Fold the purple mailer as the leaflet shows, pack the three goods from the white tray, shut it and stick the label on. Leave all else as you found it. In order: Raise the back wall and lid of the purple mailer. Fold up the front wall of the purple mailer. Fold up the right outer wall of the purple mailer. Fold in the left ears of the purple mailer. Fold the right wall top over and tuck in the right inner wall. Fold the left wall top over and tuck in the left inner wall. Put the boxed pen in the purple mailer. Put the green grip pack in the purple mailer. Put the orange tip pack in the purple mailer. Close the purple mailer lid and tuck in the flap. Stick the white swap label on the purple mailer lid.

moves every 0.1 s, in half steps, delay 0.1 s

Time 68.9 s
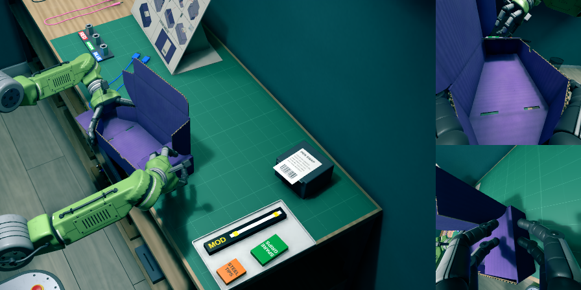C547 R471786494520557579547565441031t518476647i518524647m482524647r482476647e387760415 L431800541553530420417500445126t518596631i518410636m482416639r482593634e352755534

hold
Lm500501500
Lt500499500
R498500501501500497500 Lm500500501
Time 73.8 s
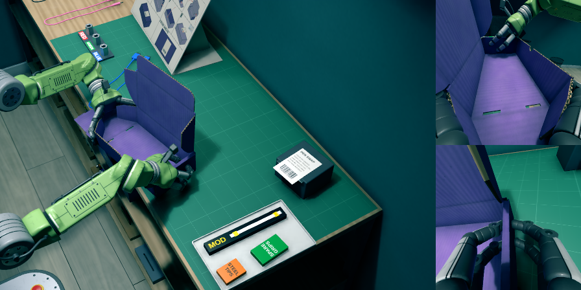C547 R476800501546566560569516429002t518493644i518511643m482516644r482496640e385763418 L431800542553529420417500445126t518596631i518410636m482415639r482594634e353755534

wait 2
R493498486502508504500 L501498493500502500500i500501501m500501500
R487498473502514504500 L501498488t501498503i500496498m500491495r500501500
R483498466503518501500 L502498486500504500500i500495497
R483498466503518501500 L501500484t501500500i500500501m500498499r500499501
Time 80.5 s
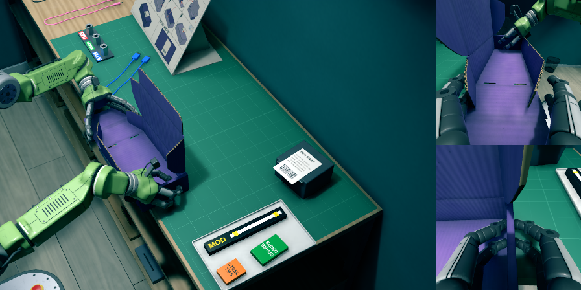C547 R470802485564566541553501415004t519494646i518514645m482514645r482493642e372764410 L423801545552529420416500446126t518574646i518425645m482426646r482574645e350754536

R500514496 Lt500496500i500494498m500511500r500489500
L501500497t500495500m500512500r500488500
Lt500493500m500497500r500488500
Lt500490500r500488500
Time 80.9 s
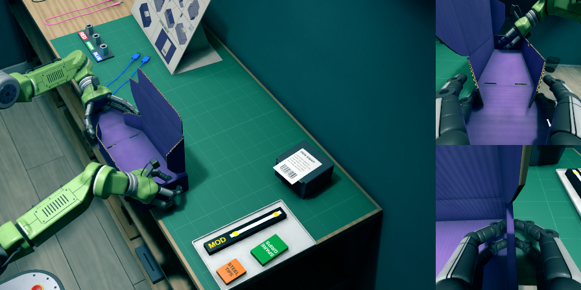C547 R470802486564566541554501416004t519493646i518514645m482514645r482493642e372764409 L423801545552529420416500446126t518565647i518421644m482437647r482558646e350754536

Lt500491500m500494500r500488500
Lt500493500r500488500
Lt500495500r500495500
Lt500495500r500495500
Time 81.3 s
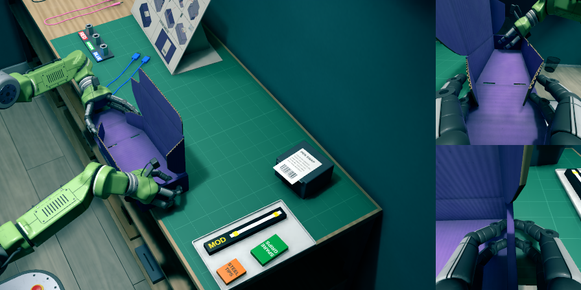C547 R470802485564566540553500415004t519494646i518514645m482514645r482493642e372764409 L423801545552529420416500446119t518555647i518421644m482430646r482546647e350754536

Lr500495500
Lt500506500i500504502m500506502
Lt500503501i500510504m500512503r500492500
Lt500501501m500511503
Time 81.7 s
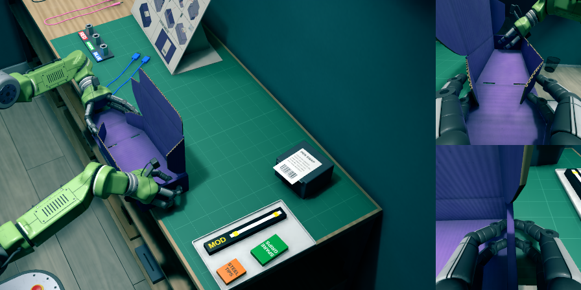C547 R470802485564566540553500415004t519494646i518514645m482514645r482493642e372764409 L423801545552529420416500446117t518558647i518425646m482434648r482542647e350754536

Lt500496500i500509503m500510501r500492499
Lt500496500i500506502m500508500r500493499
Lt500496500i500505502
Lt500496500i500505502m500505500r500494500
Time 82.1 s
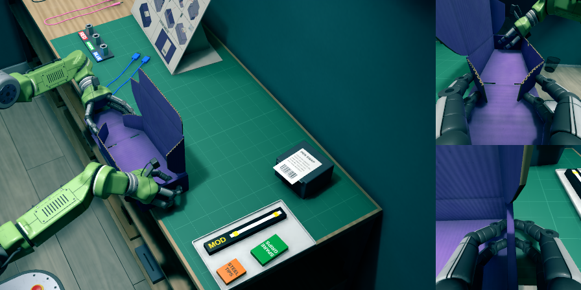C547 R470802485564566541553500415004t519494646i518514645m482514645r482493642e372764409 L423801545552529420416500446104t518553648i518433649m482443648r482535646e350754536

Lt500496500i500505501m500505500r500494500
Lt500496500i500505501m500506500r500494500
R501500497500500500500 Lt500496499i500506500m500506499r500494499
Lt500496499i500506500m500505500r500494499
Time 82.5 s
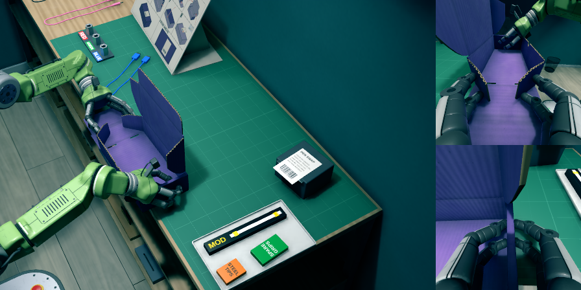C547 R470802485563566540554500416004t519494646i518514645m482514645r482493642e372764410 L423801545552529420416500446094t518548647i518437649m482448648r482530646e350754536

Lt500497500i500506500m500505500r500494499
Lt500497500i500506500m500505500r500494499
Lt500496500i500506500m500505500r500494500
Lt500496499i500507499m500505499r500494499
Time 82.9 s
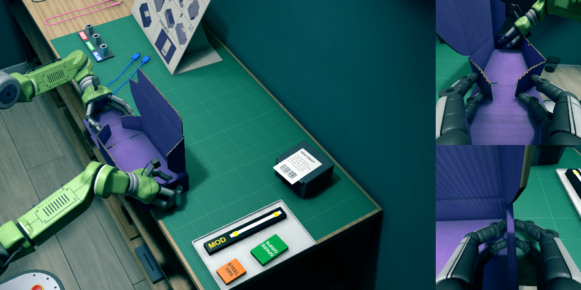C547 R470802485563566541554500416004t519493646i518514645m482514645r482493642e372764410 L423801545552529420416500446087t518544647i518441649m482452648r482526645e350754536

R498508496503502496500 L497498499t500495499i500508499m500506499r500493499
R497516495504502496500 L496498500500498500500t500494499i500508499m500507499r500493499
R496516496503502496500 Lt500494500i500508500m500507499r500492499
Lt500503501i500514499m500501500r500525502
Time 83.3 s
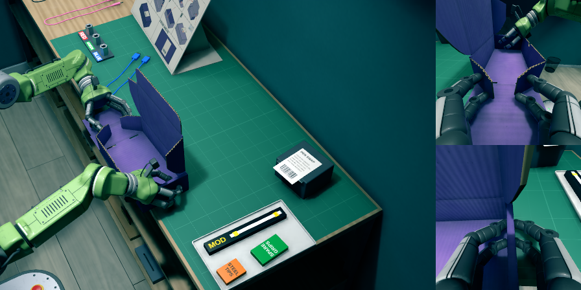C547 R470802485564564541554500416004t519493646i518514645m482514645r482493642e372764409 L422801546553529420416500445074t518537646i518448647m482459647r482519645e349754536

Li500515498r500531501
L501500497i500514498r500526500
Lt500502500i500510498r500506499
Rt500514493r500505498 L498500496502500499500i500507499r500497500
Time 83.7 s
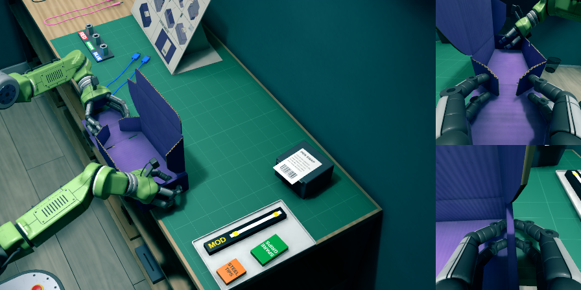C547 R470802486564565541554500416004t519493646i518513645m482514645r482493642e372764409 L422801546553529420416500445064t518541647i518461646m482459647r482546646e349755536

Lt500501500
hold
Li500502501r500498500
Li500501501
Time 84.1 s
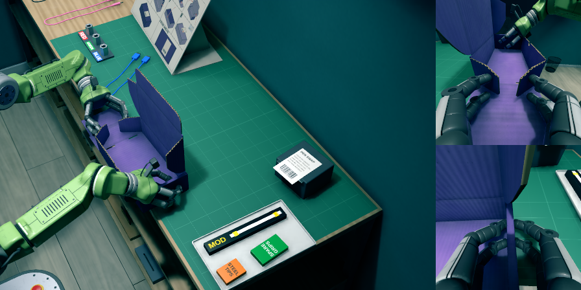C547 R470802486564565541554500416004t519493646i518514645m482514645r482493642e372764409 L422801546553529420417500445062t518542647i518463645m482459647r482542646e349755536

Li500500501
R497516495 L503498496t500503500i500496501m500497500r500502500
L509498487i500495501
L516498474i500495501
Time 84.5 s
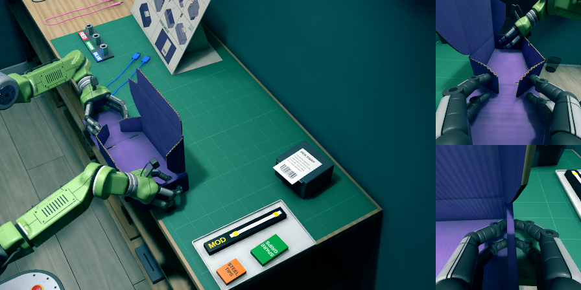C547 R470802485564565541554500416004t519494646i518514645m482514645r482493642e372764409 L422801545553529420416500445068t518544647i518460647m482457647r482542646e349755535

L521500465t500503500i500494500m500497500r500503500
L523500462t500503500i500494500r500503500
L525498461t500505500i500492500m500496500r500504500
L524500459i500493500
